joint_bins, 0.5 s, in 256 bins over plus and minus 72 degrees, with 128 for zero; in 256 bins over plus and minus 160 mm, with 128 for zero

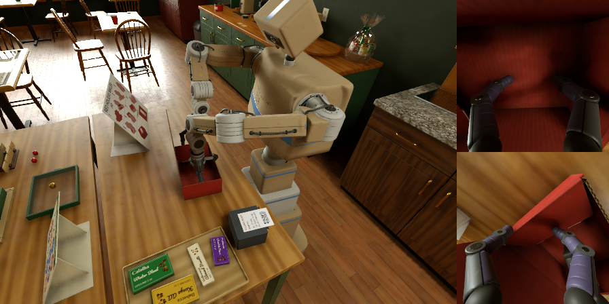R joints 102 4 -112 99 -72 -7 51, 404 -107 87, 25 -6 -97, -67 71 -22, 66, tips 0 -42 146, 0 41 147. L joints 92 -8 -118 70 -63 10 80, 397 48 18, 0 0 -100, 1 100 0, 65, tips 0 41 146, 0 -41 146. Torso joints 502. Base. Camera 502 773 825, -24 -71 -66, -96 30 2

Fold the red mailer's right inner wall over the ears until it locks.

133 116 113 142 131 109 123 132 128 128 128 128 128 127 128 128 128 128 128 128 128 143 128 129 128 128 128 128 128 128 128 128
